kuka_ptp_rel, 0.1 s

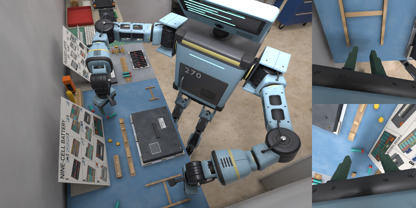R joints 106 62 -104 104 -90 80 -47, 446 -353 194, 0 0 -100, 100 -3 0, 66. L joints 101 27 -115 79 96 -66 -6, 526 180 101, -1 -1 -100, -83 -56 1, 30. Torso joints 503. Base. Camera 781 131 988, -51 -29 -81, -55 84 5

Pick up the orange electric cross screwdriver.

R: PTP_REL {A1 0.97, A2 2.43, A3 -0.31, A4 -2.28, A5 0.48, A6 0.82, A7 -1.18}
L: PTP_REL {A1 0.30, A2 -0.21, A3 -0.64, A4 -0.08, A5 0.48, A6 0.39, A7 -0.06}
